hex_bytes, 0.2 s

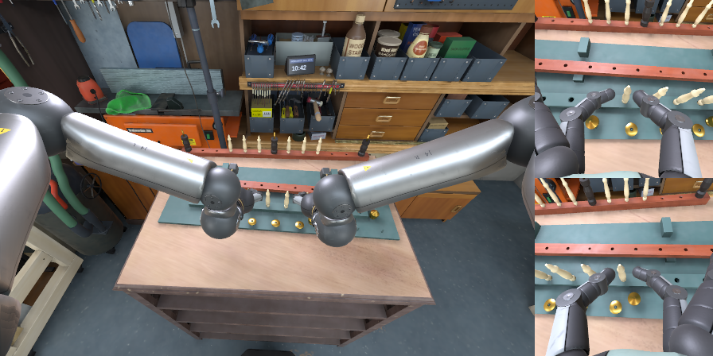R 127 527 410, 0 61 79, 100 0 0, 22, tips 0 -21 145, 23 102 129, 0 19 146, -23 103 129. L -69 529 425, 10 61 78, 99 0 -12, 23, tips 0 21 145, 23 -103 129, 0 -19 146, -23 -102 130. Base. Head 3 48. Camera 652, 0 74 67, 100 0 0

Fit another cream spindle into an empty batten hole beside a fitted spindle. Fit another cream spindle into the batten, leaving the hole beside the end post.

7597D087080A7FC7FCD3480080080080080080080080080080080080075983C8767F3803809D10800800800800800800800800800800800800800800800800800
